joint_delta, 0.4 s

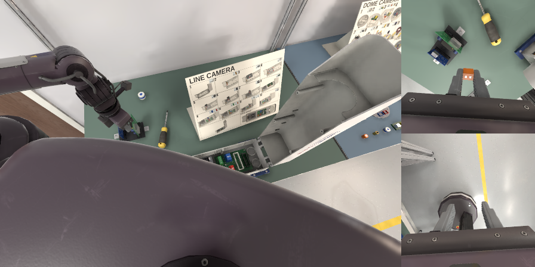R joints 68 135 -103 120 -58 0 -47, 109 -539 1054, -1 0 -100, -87 -50 0, 50. L joints 79 96 -105 127 -69 -14 -79, 281 379 1031, 0 0 -100, -29 -96 0, 19. Torso joints 920. Base. Head 20 66. Camera 107 20 1608, 38 14 -91, 34 -94 0

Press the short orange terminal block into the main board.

R500499500499500500500500 L488304497578463436667491 B500500500
